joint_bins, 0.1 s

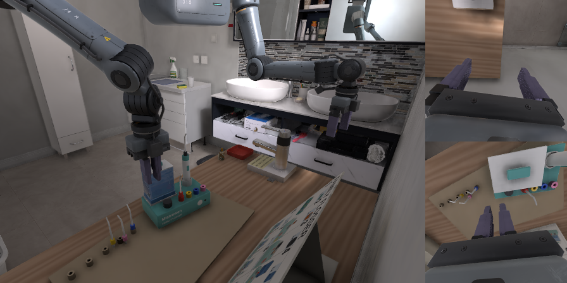R joints 57 69 -100 109 -54 -23 125, 316 -366 979, 0 0 -100, 2 100 0, 16. L joints 15 1 1 85 5 -100 -6, 518 266 1013, 0 0 -100, 0 100 0, 94. Torso joints 670. Base. Camera 823 -595 1320, -69 60 -41, 65 76 0

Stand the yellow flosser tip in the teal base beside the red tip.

125 133 128 119 135 135 115 44 128 128 128 128 128 128 128 255 128 128 128 128
